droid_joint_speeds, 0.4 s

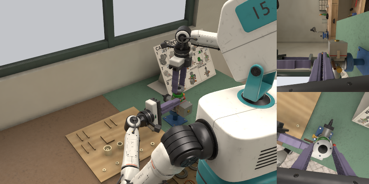R joints 103 6 -94 60 -77 94 -159, 544 -25 197, 0 0 -100, 55 -83 0, 57. L joints 16 22 -20 98 -75 51 -153, 502 1 148, 31 -95 0, -14 -5 -99, 3. Torso joints 389. Base. Camera -437 557 914, 78 -30 -55, -36 -93 1

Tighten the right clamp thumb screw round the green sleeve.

[0.00, 0.00, 0.00, 0.00, 0.00, 0.00, 0.00, 0.63, 0.04, 0.02, -0.02, -0.05, 0.06, 0.00, 0.23, 1.00, 0.000, 0.000, 0.000, 0.000]
